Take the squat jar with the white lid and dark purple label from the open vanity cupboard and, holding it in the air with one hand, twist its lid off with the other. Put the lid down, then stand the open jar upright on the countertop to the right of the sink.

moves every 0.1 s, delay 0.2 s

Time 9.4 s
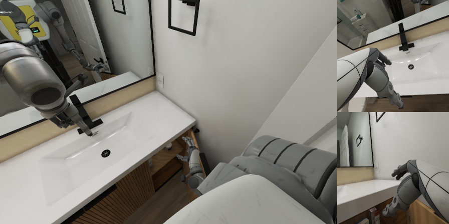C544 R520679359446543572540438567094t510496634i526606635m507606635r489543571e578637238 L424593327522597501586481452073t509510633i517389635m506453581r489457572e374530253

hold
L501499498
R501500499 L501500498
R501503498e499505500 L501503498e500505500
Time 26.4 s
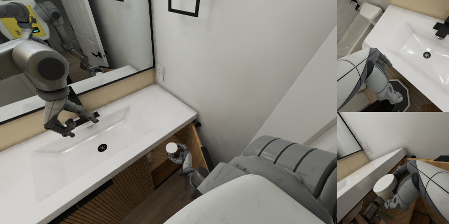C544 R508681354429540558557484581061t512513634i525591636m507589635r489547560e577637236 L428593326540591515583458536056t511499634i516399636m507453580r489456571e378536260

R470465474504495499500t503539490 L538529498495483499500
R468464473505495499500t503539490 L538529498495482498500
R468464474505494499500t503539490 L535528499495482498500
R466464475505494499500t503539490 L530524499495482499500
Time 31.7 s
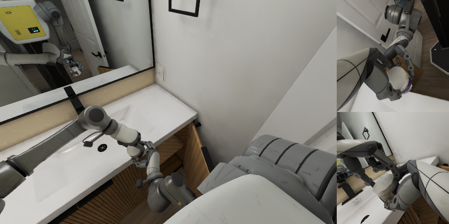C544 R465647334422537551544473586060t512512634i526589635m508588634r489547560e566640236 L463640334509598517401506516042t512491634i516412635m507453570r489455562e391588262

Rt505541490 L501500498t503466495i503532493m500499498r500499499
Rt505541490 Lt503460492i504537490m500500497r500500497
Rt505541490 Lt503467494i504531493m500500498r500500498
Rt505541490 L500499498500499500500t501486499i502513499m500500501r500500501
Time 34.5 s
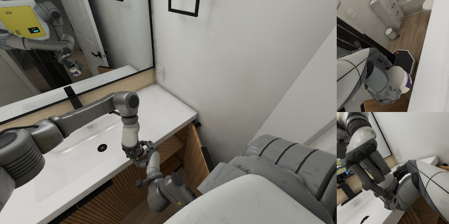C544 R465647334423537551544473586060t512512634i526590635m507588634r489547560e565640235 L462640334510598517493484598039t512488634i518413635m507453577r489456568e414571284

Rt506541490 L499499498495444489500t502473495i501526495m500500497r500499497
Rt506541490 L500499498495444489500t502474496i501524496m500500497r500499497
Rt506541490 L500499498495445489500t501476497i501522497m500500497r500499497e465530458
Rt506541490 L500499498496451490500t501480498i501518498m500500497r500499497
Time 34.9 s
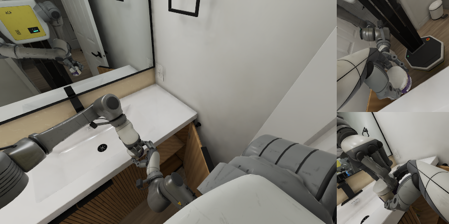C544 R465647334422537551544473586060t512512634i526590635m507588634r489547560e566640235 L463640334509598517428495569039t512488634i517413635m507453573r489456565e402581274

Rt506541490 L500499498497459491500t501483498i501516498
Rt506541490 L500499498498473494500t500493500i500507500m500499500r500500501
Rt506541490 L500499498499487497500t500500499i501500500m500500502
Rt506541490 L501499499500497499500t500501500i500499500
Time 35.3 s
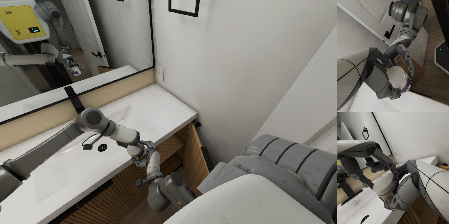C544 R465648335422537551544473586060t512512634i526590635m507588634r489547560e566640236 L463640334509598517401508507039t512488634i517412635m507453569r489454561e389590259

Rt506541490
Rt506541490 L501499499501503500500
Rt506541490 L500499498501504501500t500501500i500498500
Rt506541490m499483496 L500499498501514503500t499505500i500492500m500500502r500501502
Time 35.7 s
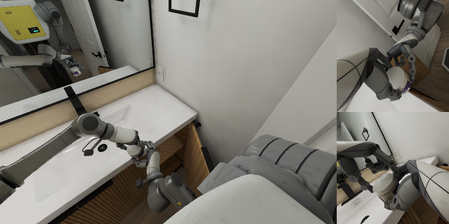C544 R465648335423537551544473586060t512512634i526590635m507588634r489547560e565640235 L463640334510598517401511496043t512491634i517411635m507453571r489455562e388591257

L501499499503528505500t499507500i500491500m500500505r500502505
L501500500504541507500t499504500i500495500m500500506r500501506
L501500500505550509500t500501500m500500505r500501505
L501499500505554510500t500499500i500501500m500500504r500500504
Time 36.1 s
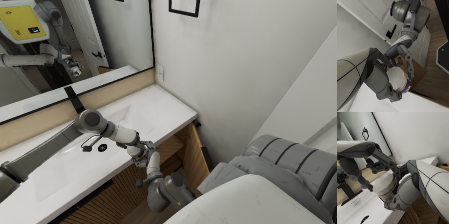C544 R465647335423537552544473586060t512512634i526590635m507588634r489547560e565640236 L463640334510598518402507516051t511495634i516403636m507453574r489456565e391589261

L501498499505555511500
L501498499505555511500
L501498498505555511500t500499500
L500498498505548510500t501496500i500504500
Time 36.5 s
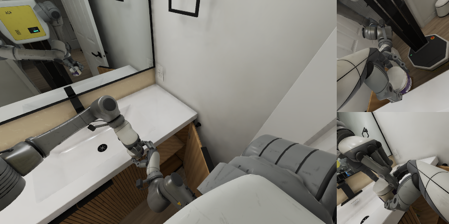C544 R465648334423537552544473586060t512512634i526590635m507588634r489547560e565640235 L462640334511598518438493578051t511496634i516403636m507453580r489457571e403579275

L500498499504538509500t501493500i500507500
L499499499502524506500t501495500i500504500
L500499498501512503500t501496500i500505500
L499499498500503501500t501496500i500504500
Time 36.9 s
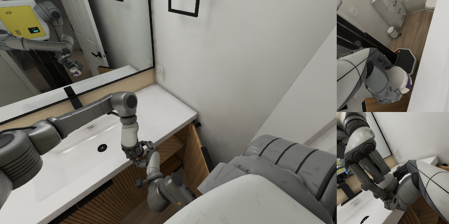C544 R465648334423537552544473586060t512512634i526590635m507588634r489547560e565640235 L462640334510598517502482598046t512492634i516407636m507453580r489456571e414569284

L500499498500498500500t500501500i500504500
L500499499499486498500t500489499i500510499m500500499r500500499
L500499499497473495500t502474496i502524496m500500497r500500497
L499499498496460493500t503461491i504537491m500500496
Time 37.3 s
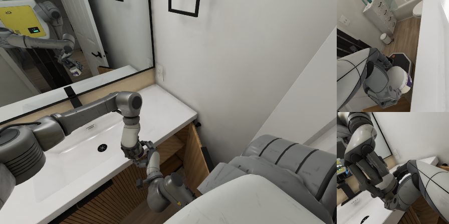C544 R465648334423537552544473586060t512512634i526590635m507588634r489547560e565640235 L462640334510598517511482598041t512489634i516411636m507453580r489456571e416568285

L499499498496451491500t502465493i503533493r500500497e472528478
L499499498495446490500t502468494i502531493m500500497r500500497
L499499498495444489500t502472496i502527495m500500497r500500497
L500499498495444489500t502476496i502523496m500500497r500499497
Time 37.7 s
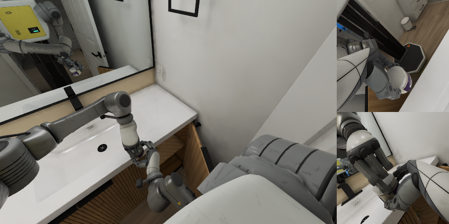C544 R465648334422537551544473586060t512512634i526590635m507588634r489547560e565640235 L462640334509598517460488591038t512487634i517413635m507453576r489456568e409575280

L500499498495445490500t501480498i501519498m500500497r500499497
L500499498496451490500t501482498i501516498m500500497r500499497
L500499498497459491500t501483498i501515498m500500497r500499497
L500498498498474494500t501483498i501516498m500499497
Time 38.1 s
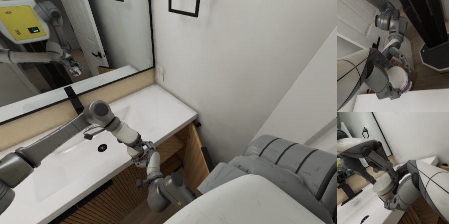C544 R465648334422537551544473586060t512512634i526590635m507588634r489547560e566640235 L463640334509598517407502536038t512488634i517413635m507453572r489455564e395586266

L500497498499489497500t501482498i501518498r500499498
L500496498t501481498i502519498m500499498r500499499
L501495498t501480498
L500496498501500500500t501480498
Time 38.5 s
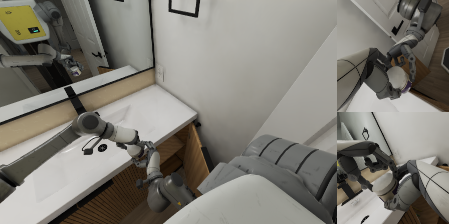C544 R465648335423537551544473586060t512512634i526590635m507588634r489547560e566640236 L462639334510598517401511497039t512487634i516412635m507452569r489454561e388590257

Lt501480497i501520497
Lt501478497i501522497
Lt501478497
Lt501478497
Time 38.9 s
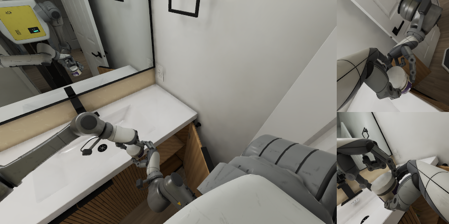C544 R465648335423537552544473586060t512512634i526590635m507588634r489547560e565640235 L462638334510598517401511497039t512487634i517412635m507452567r489454560e387590256

Lt501479497
L501498499t501479497i502521497
L502498498t501479497
Lt501479497
Lt501479497
L500499499t501479497
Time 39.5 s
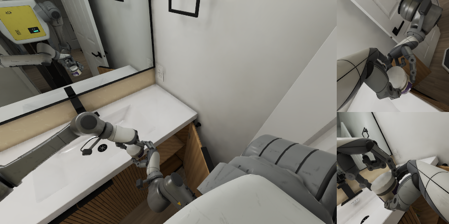C544 R465648335423537552544473586060t512512634i526590635m507588634r489547560e565640235 L462638334510598517401511497039t512487634i517412635m507452567r489454560e387590257

Lt501479497
Rt503540490 L500495498t501479497
Rt503540490 L499485496t501479497
Rt503540490i498480497 L492477493500499500500t501479497
Rt503540490 L478476487499498499500t501479497
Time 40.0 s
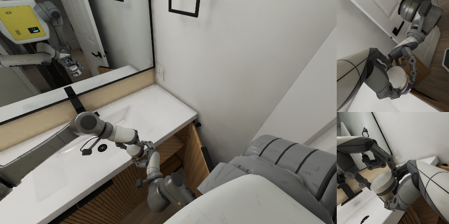C544 R465648335423537552544473586060t512512634i526590635m507588634r489547560e565640235 L463637333510598518401511497039t512487634i517412635m507452567r489454560e387589256

Rt503540490 L464482481498497498500t501479497
Rt503540490 L455491478497495498500t501479497
Rt503540490 L451498478496495498500t501479497
Rt503540490 L450502478496495497500t501479497
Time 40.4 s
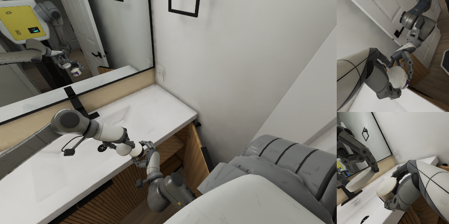C544 R465648335423537551544473586060t512512634i526590635m507588634r489547560e565640235 L452628328511598517401512493039t512487634i517412636m507452567r489454560e379585251

R503499502t503540490 L450503479497494497500t501479497
R507498510499502500500t503540490 L451504478497494498500t501479497
R513497521499504501500t503540490 L451505478497494499500t501479497
R519497533498506501500t503540490 L452506478497493499500t501479497
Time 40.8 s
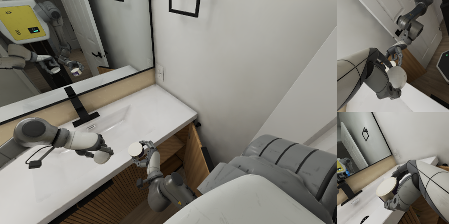C544 R466648335423537552544473586060t512512634i526590635m507588634r489547560e566640236 L431629319514598513403516484039t512487634i517412636m507452567r489454560e370585235

R523497541497507501500t503540490 L453507478497492500500t501479497
R525496544496508500500t503540490 L454508477497490500500t501479497
R525496544497508500500t503540490 L454509476497489501500t501479497
R525496543497508501500t503540490 L455510474497487502500t501479497
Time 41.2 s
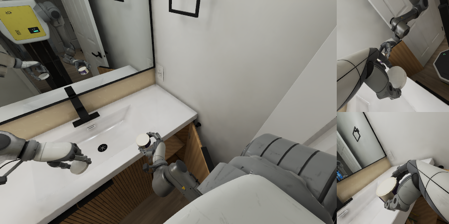C544 R474647350427538557552477582060t512512634i526590635m507588634r489547560e568643246 L411632310514598511405516473039t512487634i517412636m507452567r489454560e365585220

R525496543497508501500t503540490 L455511473497487503500t501479497
R525496543497508501500t503540490 L456512473497486503500t501479497
R525496543497508501500t503540490 L456512474497486503500t502479497
R525496543497508501500t503540490 L456512474497486503500t502479497
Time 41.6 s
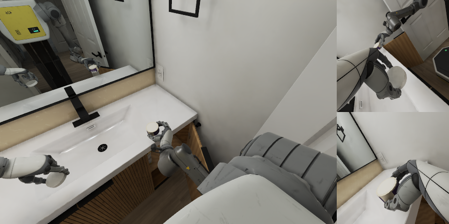C544 R484646369433540562561481577060t512512634i526590635m507588634r489547560e570645260 L392637299510599509411513456039t512487634i517412636m507452567r489454560e361582205

R524496542497508501500t503540490 L456512474497486503500t502479497
R523496539497507501500t503540490 L457513474497486503500t502479497
R519496533497506501500t503540490 L457513473496485502500t502479497i501521497
R514497523498505501500t503540490 L457514474496485502500t502479497
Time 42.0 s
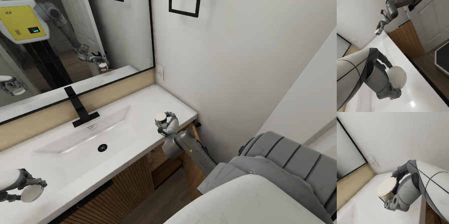C544 R493645387439542567569486571060t512512634i526590635m507588634r489547560e571645274 L373642288505600507422508438039t512487634i517412636m507452567r489454560e360580191

R509498513t503540490 L458516475497486502500t502479497
R505498505t503540490 L462520477497488502500t501479497
Rt503540490 L472523482498491502500t502479497
R501499500500501500500t503540490 L486526491498495501500t501480497
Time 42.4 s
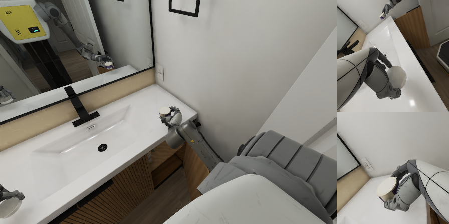C544 R499644396442543570573488568060t512512634i526590635m507588634r489547560e571644282 L355649278502600502436503423039t512487634i516412635m507452567r489454560e361579182

Rt503540490 L496525497t501480497
R501500500t503540490 L501519500500500501500t501480497
Rt503540490 L502511500t501480497i501520497
Rt503540490 Lt501480497
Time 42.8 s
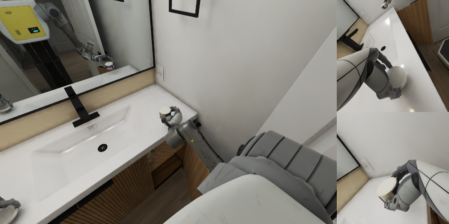C544 R499644396443543570573488567060t512512634i526590635m507588634r489547560e571644283 L349659274501600500441501419039t512487634i516412635m507452567r489454560e363583182

Rt503540490 Lt502480498
Rt503540490 Lt501480498
Rt503540490 L501499500t501481498i502519498
Rt503540490 L501500500t501480498
Rt503540490 L501502500t501480498
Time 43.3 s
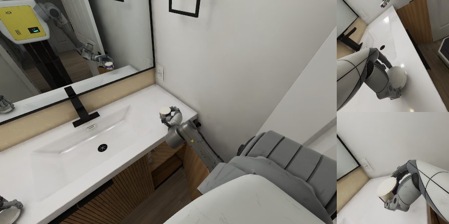C544 R499644396443543570573488567060t512512634i526590635m507588634r489547560e571644283 L349661274500600500441501419039t512487634i516412635m507452567r489454560e363585182

Rt503540490 L501504499t501479497i502520497
Rt503540490 L501505499t501479497i502522497
Rt503540490 L501505499t501478497
Rt503540490 L501505500t501478497
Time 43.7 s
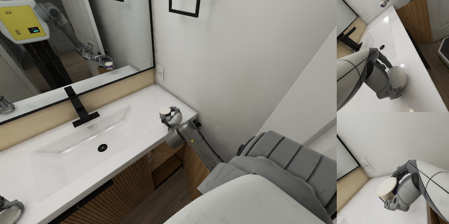C544 R499644396443543570573488567060t512512634i526590635m507588634r489547560e571644283 L349663274501600500441501420039t512487634i516412635m507452567r489454560e363585182

Rt503540490 L501499500t501479497i502521497
Rt503540490 Lt501479497
Rt503540490 L501499500t501479497
Rt503540490 Lt501479497
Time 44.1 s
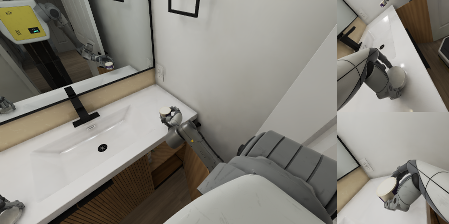C544 R498644396443543570573488567060t512512634i526590635m507588634r489547560e570644283 L349663274500600500441501419039t512487634i517412635m507452567r489454560e363586183

Rt503540490 Lt501479497
Rt503540490 Lt501479497
Rt503540490 Lt501486499i501514499
Rt503540490 Lt500497500i500503500
Rt503540490 Lt500501500i500499500
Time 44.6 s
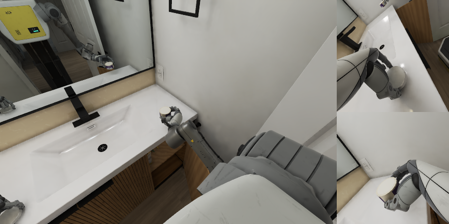C544 R499644396443543570573488567060t512512634i526590635m507588634r489547560e571644283 L349663274501600501441501420039t512487634i517412636m507452567r489454560e363586183

Rt503540490
Rt503540490 Lt500501500i500499500
Rt503540490
Rt503540490 Lt499503500i500497500
Rt503540490 Lt499508500i500491500m500501505r500502504
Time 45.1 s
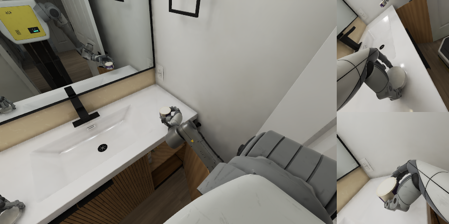C544 R499644396443543570573488567060t512512634i526590635m507588634r489547560e571644283 L349663274501600501441501420043t512490634i517410636m507452567r489454560e363586183

Rt503540490 Lt499509500i500487500m500501506r500501506
Rt503540490 Lt499506500i499493500m500500507r500501506
Rt503540490 Lm500500507r500501506
Rt503540490 Lm500500506r500501505
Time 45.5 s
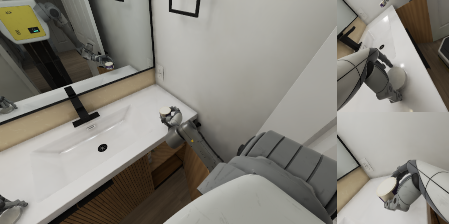C544 R499644396443543570573488567060t512512634i526590635m507588634r489547560e571644283 L349663274500600500441501420056t511498634i517399636m507453573r489455565e363586183

Rt503540490
Rt503540490 Lm500500502
Rt503540490
Rt503540490
Rt503540490 Lr500501501
Rt503540490 L501496499
